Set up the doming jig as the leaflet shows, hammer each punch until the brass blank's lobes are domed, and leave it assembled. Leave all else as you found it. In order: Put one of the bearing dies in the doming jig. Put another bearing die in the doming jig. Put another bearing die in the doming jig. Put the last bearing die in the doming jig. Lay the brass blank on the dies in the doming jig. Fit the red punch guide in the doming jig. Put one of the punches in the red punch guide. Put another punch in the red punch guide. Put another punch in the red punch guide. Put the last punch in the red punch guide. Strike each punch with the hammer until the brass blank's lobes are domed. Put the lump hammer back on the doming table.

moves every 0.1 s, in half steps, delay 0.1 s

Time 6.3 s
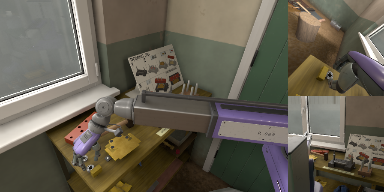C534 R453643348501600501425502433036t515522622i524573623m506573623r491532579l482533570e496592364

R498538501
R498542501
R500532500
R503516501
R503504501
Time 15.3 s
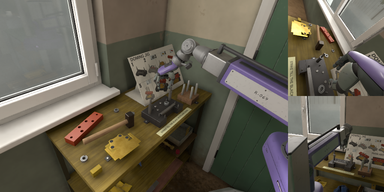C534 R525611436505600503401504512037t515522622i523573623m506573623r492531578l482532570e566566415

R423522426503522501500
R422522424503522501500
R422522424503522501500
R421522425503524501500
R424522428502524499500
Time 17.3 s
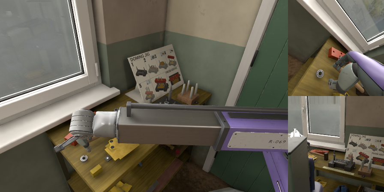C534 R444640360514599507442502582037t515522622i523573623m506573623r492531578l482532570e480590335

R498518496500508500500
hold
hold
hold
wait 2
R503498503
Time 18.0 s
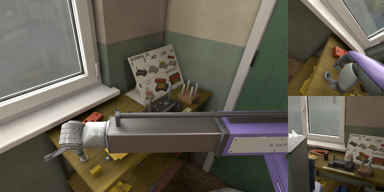C534 R443643359514599507447502585037t515522622i523573623m506573623r492531578l482532570e479592334

R503496503
hold
hold
hold
R503518501
R503536501
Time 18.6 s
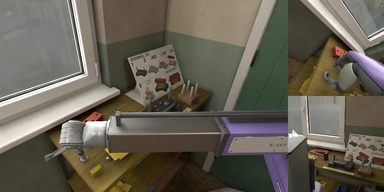C534 R443643359514599507447502585037t515522622i523573623m506573623r492531578l482532570e479593335

R503540501
R503530501
R503516501
hold
hold
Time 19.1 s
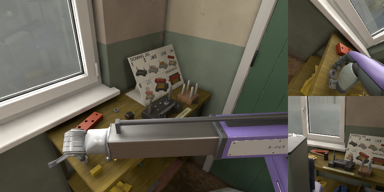C534 R443651359514599507447502585037t515522622i523573623m506573623r492531578l482532570e479599335

Rt500504500i500495500m500497500
Rt500507500i500492500m500494500
Rt500510500i500489500m500491501
Rt500505500i500492500m500491501
Rm500495500
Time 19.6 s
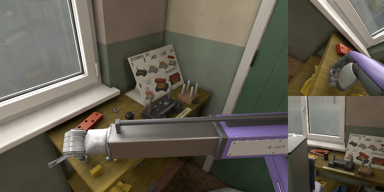C534 R443651359514599507447501585023t515529622i524567623m506567623r492531578l482532570e479599335

Rt501504499m500499499
Rt502510497i500495499m500498498r500500498l501500499
Rt502515495i499494499m500496498r500499496l502499496
Ri499493498m500495497
Ri499492499m500494498r500499496l502499496
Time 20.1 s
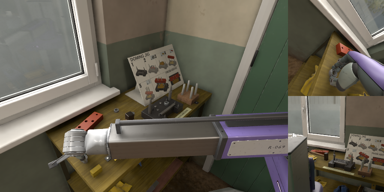C534 R443651359514599507447502585021t515530622i524565623m506565623r492531575l483531567e479599335

Ri499491498r500499496l501499496
Rr500499496l501499496
Rr500499496l501499496
R503484501r500499496l501500496
R503458501r500499496
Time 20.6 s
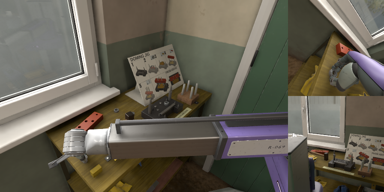C534 R443651359514599507447502585021t515530622i524565623m507565623r492529571l484530562e479599335

R517436515500504500500m499494498r500499496
R542432539500508500500r500499496l500501498
R564442560500508500500
R577452569500508500500
R580460572500506500500r500500497l500500499
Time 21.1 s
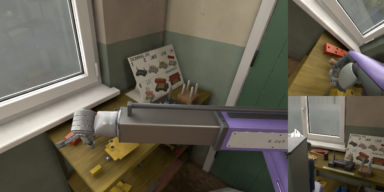C534 R455636370514599506452502588021t514529622i524565623m506565623r492528566l483531557e490586343

R582462576500508500500
R582464576500508500500
R582464576502508499500
R581466574502508499500
R581466574501508497500
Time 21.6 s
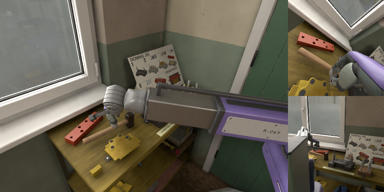C534 R474628387514599505457501590021t514529622i524565623m506565623r492528565l483531556e505579356

R581464574500508500500
R580466572500508500500
R583464573502508499500
R581466574502508499500
R581466574502508499500
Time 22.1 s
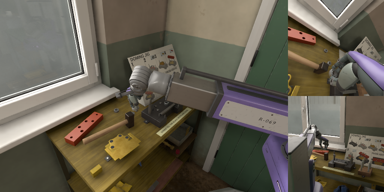C534 R495619407514599504463501593021t514529622i524565623m506565623r492528565l483531556e524572372

R581464574499508498500
R581470574499508498500
R581480574502508499500
R574508568502510499500
R558548556502510499500
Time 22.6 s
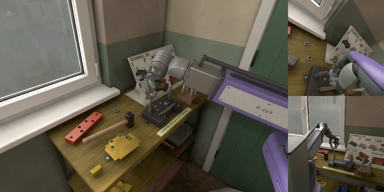C534 R517612426515599503470502596021t514529622i524565623m506565623r492528565l483531556e542566387

R539584536502510499500
R518600516502510499500
R506592504500508500500t503513496r500501498
R500568500500504500500
R499536498500502500500
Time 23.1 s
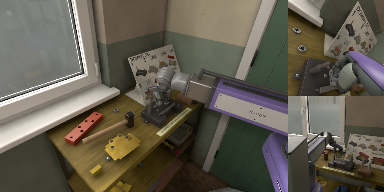C534 R524635433515599502478502598021t515529622i524565623m506565623r492528564l483531556e547585393

R500512500
R502502499
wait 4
R500498500
hold
hold
hold
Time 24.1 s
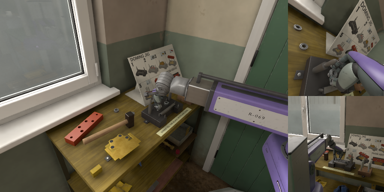C534 R523637432515599502479502598021t515529622i524565623m506564623r492529564l483531556e547587393

R502508499
R502518499
R502518499
R502514499
R502508499
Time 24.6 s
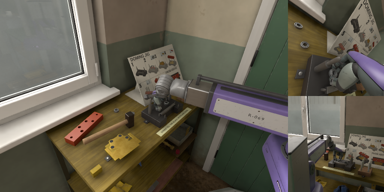C534 R523641432515599502479502598021t515529622i524565623m506564623r492529564l483531556e547590393

hold
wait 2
Rt501507498i499495499m500497499
R501500502t500501500i500501500m500501500r500500499
Rt500499500r500500501
Ri500501500m500501500r499500500
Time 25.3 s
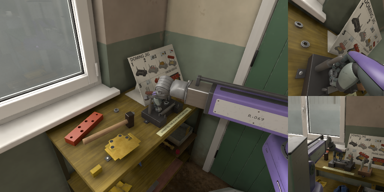C534 R523641432515599502479502598023t515528622i524566623m506566623r493529564l483531556e547590393

Rt500499500i500501500m500501500r500500499
Ri500502500m500501500r500500499
Rt500496500i500506500m500505500r500500501l500500501
R502500499t500494500i500509500m500507500r499501505l500501505
Rt500495500i499509500r499501506l500500505
Rt500498500i499509500r499503507l500501509
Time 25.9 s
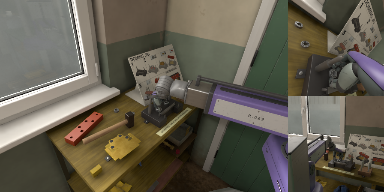C534 R523641432515599502479502598031t515524622i524569623m506570623r492529566l483531558e547590393

Ri500509500r500502507l500500505
R501488502r500501507l500501508
R502466504t500500499i501509500
R495444509499500503500l500501505
R487432516498500505500i500498500
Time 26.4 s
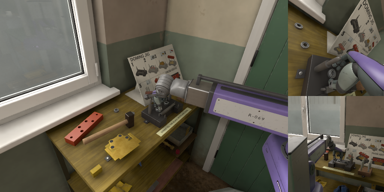C534 R523637432515599502479502598039t515522622i524578623m506573623r492531577l482532569e547585393

R471446534499502507500i500495500
R452480555499502507500t500500501
R433512558499500507500
R423528548499500509500
R420534516499500509500
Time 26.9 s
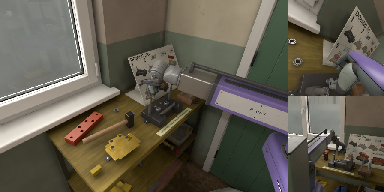C534 R513630442510600500479502598037t515522622i524574622m506573623r492531578l482532570e539580403

R419534482499500509500
R425532456499500509500
R434534446499500509500
R449534452
R470530469498500505500
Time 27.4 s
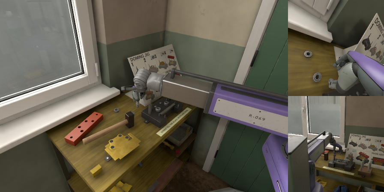C534 R492639438503600499480501598037t515522622i524574622m506573623r492531578l482532570e523588400

R487522486
hold
hold
R503498501
hold
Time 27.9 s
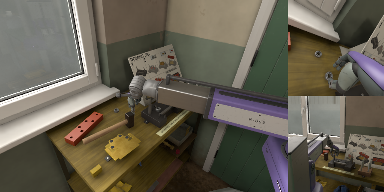C534 R488644433501600498480502598037t515522622i524574622m506573623r492531578l482532570e520592397

R503510501
R503528501501498502500
R503538501
R502534499
R502522499
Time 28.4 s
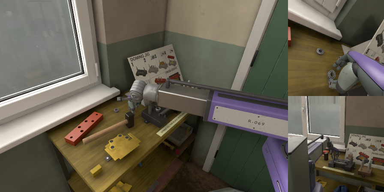C534 R488651433500600499479501598037t515522622i524574622m506573623r492531578l482532570e520598397

R500510500
hold
hold
Rt500502500i500501501m500498500
Rt500506500i500497501m500495500
Rt500509500i500493500m500491500
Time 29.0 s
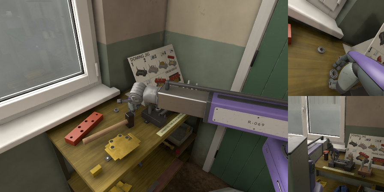C534 R488652433500600498479502598036t514522622i524574623m506572623r492531578l482532570e520599397

Rt501512500i500491500m500489500
Rt501507499i500492500m500495500
Rt501507499i500494500m500496500
Rt501506498i500498499m500498499
Rt501510497i499497499m500495498r500500497l500500499
Rt501515495i499495499m500493497r500499496l501499496
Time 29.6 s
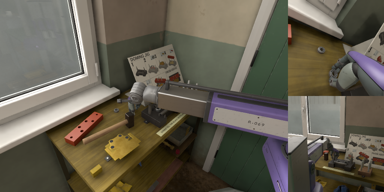C534 R488652433500600498479502598022t515527623i524565623m506564623r492531578l482532570e520599397

R503502501r500499496
Ri499494499r500499496l502499496
Rr500499496l502500496
Rr500499496l501500496
Rr500499496l501499496
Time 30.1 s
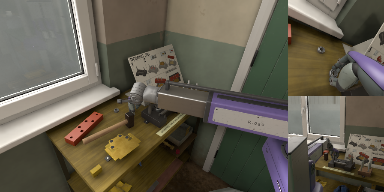C534 R488652433500600498479501598021t515529622i524564623m506563623r492529572l484531562e520599397

Rr500499496l500499496
R501496502r500499496
R501474502r500499496
R503448503r500500496l500501499
R520430516
R537426532
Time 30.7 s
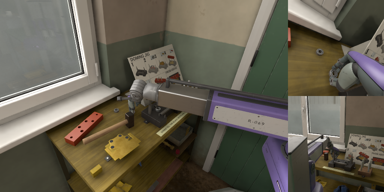C534 R488645434500600499479501598021t515529622i524564623m506563623r492528567l483530558e522591398

R562450550t500513496r500500497l501501499
R582480561
R594498554
R603502539
R607502522
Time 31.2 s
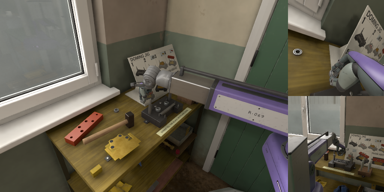C534 R508637447500600498479502598021t514529622i524564623m506563623r492528564l484531556e541587408

R604502510
R580500503
R552500500
R526500500
hold
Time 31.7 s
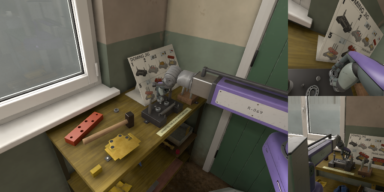C534 R528637449500600498479501598021t514529622i524564623m506563623r492528564l483531556e558587407

hold
hold
R500508500
R500516500499502498500
R502518499
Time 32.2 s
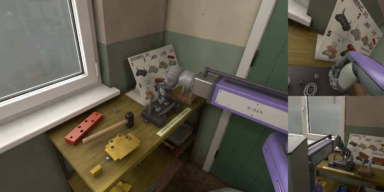C534 R529639449500600499479501598021t514529622i524564623m506563623r492528564l483531556e558589407

R502514499
hold
R500502500
hold
hold
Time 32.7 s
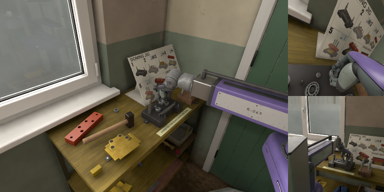C534 R529641449501600498480502598021t514529622i524564623m506564623r492528564l483531556e557590407

Rt500509498i500495499m500494498
R503500501t500503499i500498499m500498499
Rt500499500i500501500m500501500r500500501
Rr500500501
Ri499501500m500501500r500500499
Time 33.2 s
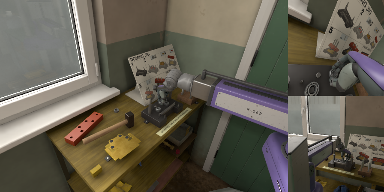C534 R529642449501600498480502598023t514527622i524565623m506564623r492528565l484531556e557590407

Rt500499500i500501500m500501500r500500499
Rt500497500i500504500m500504500
Rt500493500i500509500m500509500r500500503l500499504
Ri500507500m500509500r499500503l499500505
Rt501496500i500504500m500507500r499502507l499500510
